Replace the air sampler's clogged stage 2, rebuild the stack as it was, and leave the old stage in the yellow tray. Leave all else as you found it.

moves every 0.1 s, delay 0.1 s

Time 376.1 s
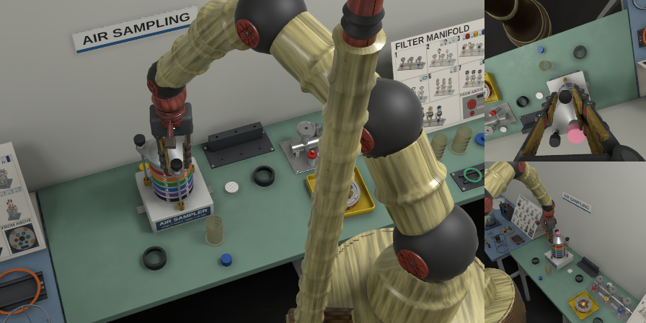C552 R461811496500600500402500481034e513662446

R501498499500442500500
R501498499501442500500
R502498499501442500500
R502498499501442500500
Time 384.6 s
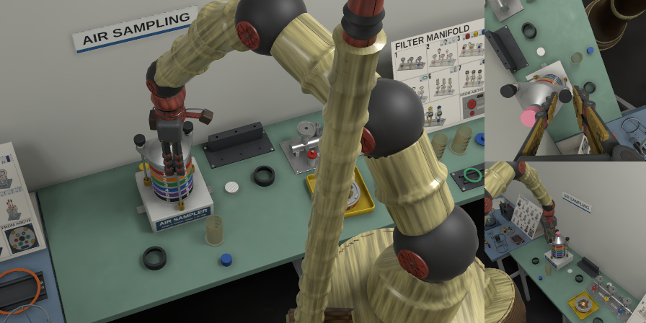C552 R461811496500600500507500400034e513663447

R501498499501442500500
R501498499501442500500
R501498498500442500500
R501498498500442500500
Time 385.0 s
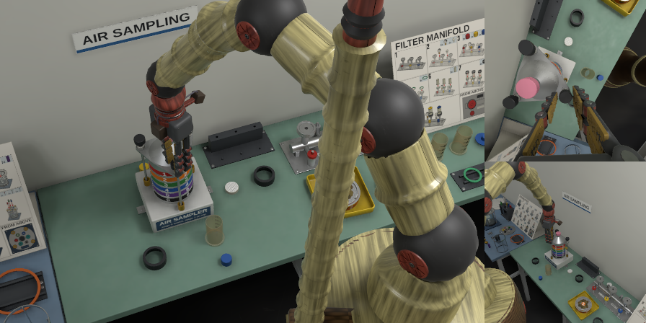C552 R461811496500600500579500438034e513663446

R501498499500442500500
R502498499500442500500
R501498499501443500500
R501498499501446500500
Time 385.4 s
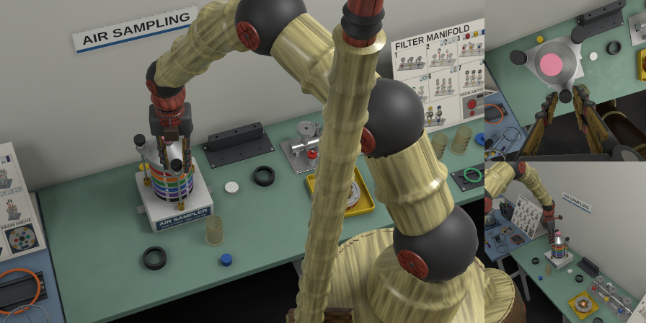C552 R461811496500600500599500517034e513663446

R501498498500465500500
hold
hold
R502498499500500500484
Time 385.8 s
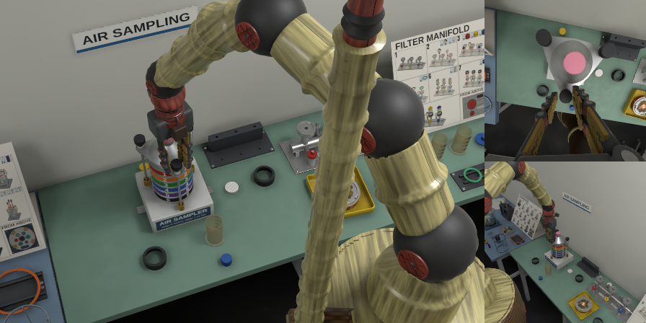C552 R461811496500600500584500555034e513663446

hold
R501498499
hold
hold
Re494499506
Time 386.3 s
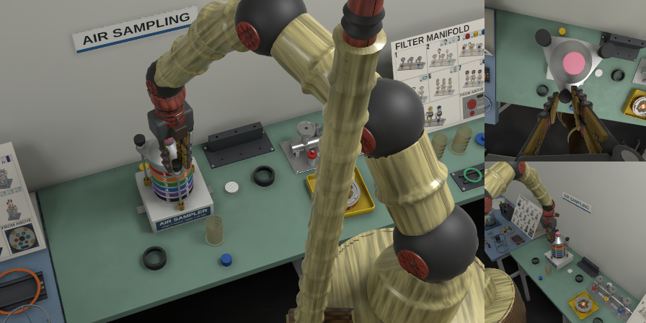C552 R461811496501600500583500555027e513663446

hold
hold
R501498499500504501500
R501498499500523501500
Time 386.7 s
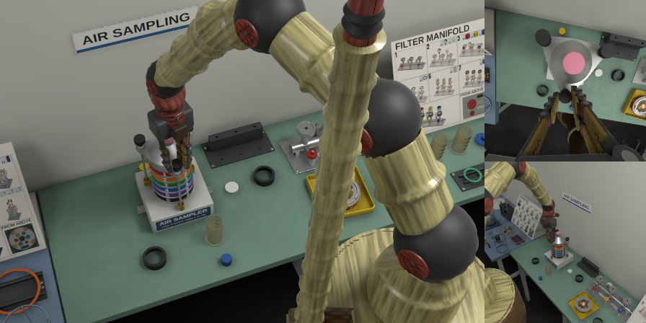C552 R461811496500600500584500555026e512662447

R501498499500544500490
R501498499500556501500
R501498499500558501500
R501498499500558501500
